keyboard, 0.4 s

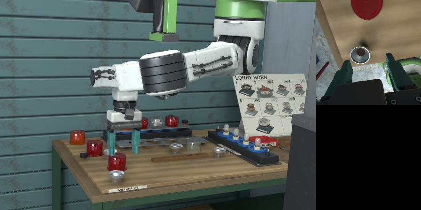R -86 404 1288, 0 100 1, 91 0 41, 64. Base. Camera 511, 1 20 98, 100 -5 0

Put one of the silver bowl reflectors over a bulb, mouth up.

> a13 f25 s16
